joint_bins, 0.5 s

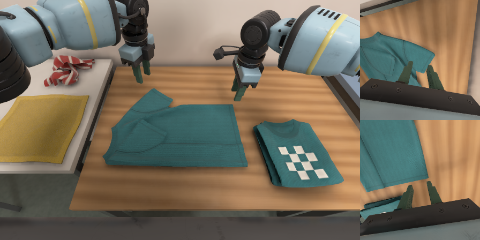R joints 114 30 -96 76 91 -83 -44, 598 -189 94, 0 1 -100, 100 0 0, 35. L joints 120 11 -103 49 -79 84 -78, 651 123 124, -1 1 -100, 90 -43 -1, 37. Torso joints 415. Base. Head 0 54. Camera 182 0 512, 59 0 -81, 0 -100 0

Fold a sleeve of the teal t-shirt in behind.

124 127 128 125 126 131 127 82 124 120 128 118 127 126 120 85 128 128 128 128 128 128
